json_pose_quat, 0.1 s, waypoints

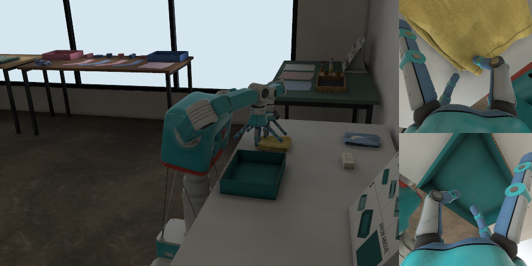R 381 -254 143, 0 -1 -100, 6 -100 1, 32, tips 0 -23 123, 97 0 108, 0 23 123, -96 0 109. L 348 120 32, -1 -15 -99, -1 -99 15, 39, tips 0 26 123, 97 0 108, 0 -27 123, -96 0 109. Base. Camera 699 -1791 781, -33 88 -35, 94 34 -4
{"right": {"position": [0.381, -0.254, 0.143], "rotation": [0.004, 0.999, 0.032, -0.001], "gripper": 0.032, "thumb": [0.000, -0.023, 0.123], "index": [0.097, 0.000, 0.108], "middle": [0.000, 0.023, 0.123], "ring": [-0.096, 0.000, 0.109]}, "left": {"position": [0.348, 0.120, 0.032], "rotation": [0.075, 0.997, -0.003, -0.003], "gripper": 0.039, "thumb": [0.000, 0.026, 0.123], "index": [0.097, 0.000, 0.108], "middle": [0.000, -0.027, 0.123], "ring": [-0.096, 0.000, 0.109]}, "base": [0.000, 0.000, 0.000]}

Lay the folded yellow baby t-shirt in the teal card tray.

{"right": {"position": [0.380, -0.254, 0.144], "gripper": 0.031, "middle": [0.000, 0.022, 0.123]}, "left": {"position": [0.348, 0.120, 0.022], "rotation": [0.072, 0.997, -0.001, -0.002], "middle": [0.000, -0.026, 0.123]}, "base": [0.000, 0.000, -0.001]}
